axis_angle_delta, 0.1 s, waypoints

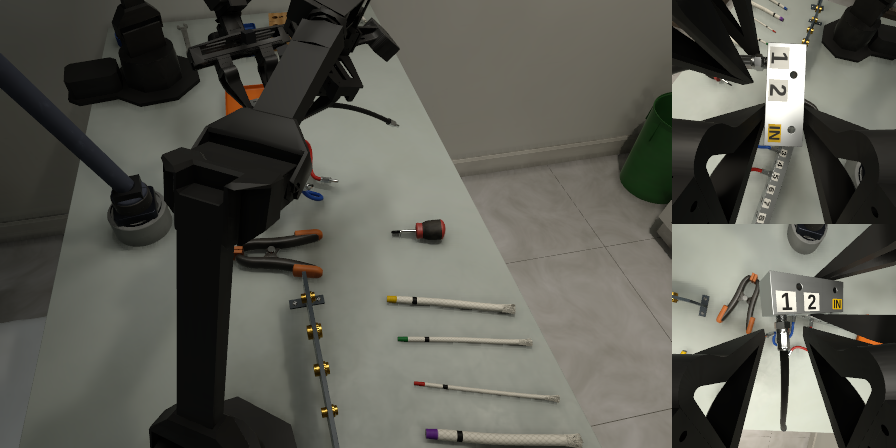R 281 -76 247, -38 14 -92, -16 96 21, 35. L 236 -38 232, 11 -69 -71, -98 -18 1, 30. Camera 151 -651 672, 20 62 -76, 95 -32 0

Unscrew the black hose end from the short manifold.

right position: 0.0 0.0 0.1; rotation: -0.96 -0.27 0.02 5.5; gripper: 3.5
left position: -0.1 0.0 0.0; rotation: 0.10 0.99 -0.10 0.1; gripper: 2.6
